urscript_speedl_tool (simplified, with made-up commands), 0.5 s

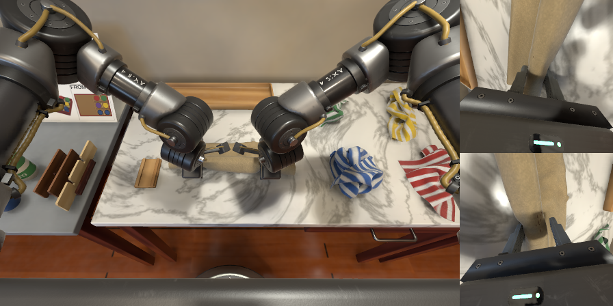R 104 542 352, 0 89 45, 1 -45 89, 52. L -97 542 356, 0 89 45, 0 45 -89, 35. Base. Head 0 54. Camera 1393, 0 81 58, 100 0 0

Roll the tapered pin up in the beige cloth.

right: speedl(in_tool([0.000, 0.000, 0.000, 0.00, 0.00, 0.00]), a=5)
right: rq_move(154)
left: speedl(in_tool([0.000, 0.000, 0.000, 0.00, 0.00, 0.00]), a=5)
left: rq_move(180)
set_base([0.000, 0.000, 0.000])
set_head([0.00, 0.00])
